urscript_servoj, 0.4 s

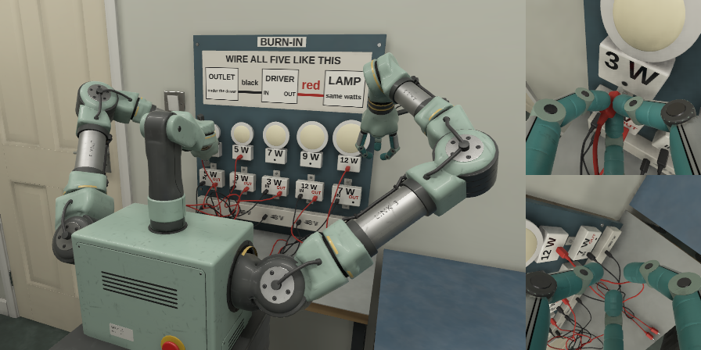R joints 150 51 -110 93 -109 109 3, 503 -328 373, 56 1 -83, -83 -2 -56, 23, tips 0 -19 147, 17 10 146, -17 10 147. L joints 144 26 -134 108 -138 85 29, 622 242 287, 80 38 -46, 59 -60 54, 6, tips 0 8 143, 11 -5 145, -11 -5 145. Torso joints 197. Base. Camera -505 -367 583, 91 32 -28, 34 -94 2
servoj([2.6151, 0.8848, -1.9218, 1.6187, -1.8946, 1.8969, 0.0548]) # right
rq_move(214) # right
set_thumb([0.000, -0.019, 0.147]) # right
set_index([0.017, 0.010, 0.146]) # right
set_middle([-0.017, 0.010, 0.147]) # right
servoj([2.5085, 0.4564, -2.3321, 1.8937, -2.4164, 1.4773, 0.4987]) # left
rq_move(244) # left
set_thumb([0.000, 0.008, 0.143]) # left
set_index([0.011, -0.005, 0.145]) # left
set_middle([-0.011, -0.005, 0.145]) # left
set_torso([0.197])
set_base([0.000, 0.000, 0.0000])

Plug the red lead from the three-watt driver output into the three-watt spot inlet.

set_middle([-0.016, 0.009, 0.146]) # right
servoj([2.4854, 0.4605, -2.3241, 1.8490, -2.4047, 1.4411, 0.4630]) # left
rq_move(239) # left
set_thumb([0.000, 0.006, 0.142]) # left
set_index([-0.016, -0.001, 0.128]) # left
set_middle([0.016, 0.001, 0.127]) # left
